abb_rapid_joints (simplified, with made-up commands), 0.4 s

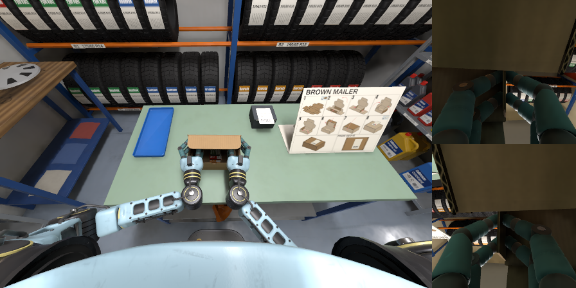R joints -16 10 -40 112 -87 -47 -2, 469 -93 1003, 99 -12 -3, 12 99 8, 0, tips 18 -9 130, 19 3 130, -19 6 130, -19 -6 130. L joints 18 33 -75 113 -63 -80 8, 468 102 1002, 99 12 -4, -12 99 -8, 0, tips 18 7 130, 19 -6 129, -19 -4 130, -19 8 127. Torso joints 801. Base. Head 0 55. Camera 123 0 1491, 57 0 -82, 0 -100 0
T_ROB_R: MoveAbsJ [-15.6,9.9,-39.6,111.7,-86.8,-47.5,-1.8], v10, fine, tool0;
T_ROB_R: g_MoveTo 0.0;
T_ROB_R: Set_thumb [18.5,-9.1,129.8];
T_ROB_R: Set_index [18.6,3.3,130.0];
T_ROB_R: Set_middle [-18.6,6.4,129.9];
T_ROB_R: Set_ring [-18.6,-6.0,130.5];
T_ROB_L: MoveAbsJ [17.9,33.0,-74.7,112.9,-63.0,-80.2,8.5], v10, fine, tool0;
T_ROB_L: g_MoveTo 0.0;
T_ROB_L: Set_thumb [18.0,6.8,130.1];
T_ROB_L: Set_index [18.6,-5.7,129.0];
T_ROB_L: Set_middle [-18.6,-4.4,130.3];
T_ROB_L: Set_ring [-18.6,8.0,127.5];
Set_torso [801.1];
Set_base [0.0,0.0,0.0];
Set_head [0.1,54.9];

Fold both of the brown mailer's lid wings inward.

T_ROB_R: MoveAbsJ [-15.3,10.5,-40.2,109.5,-91.1,-47.9,3.3], v30, fine, tool0;
T_ROB_R: Set_thumb [18.5,-3.0,126.8];
T_ROB_R: Set_index [18.6,-6.7,125.0];
T_ROB_R: Set_middle [-18.6,-3.8,124.9];
T_ROB_R: Set_ring [-18.6,3.8,125.5];
T_ROB_L: MoveAbsJ [17.4,33.0,-75.3,111.5,-65.8,-80.1,11.0], v20, fine, tool0;
T_ROB_L: Set_thumb [17.6,-15.4,117.1];
T_ROB_L: Set_index [19.6,25.3,106.0];
T_ROB_L: Set_middle [-17.6,30.3,103.4];
T_ROB_L: Set_ring [-17.6,-16.3,111.2];
Set_base [0.0,-0.1,0.0];
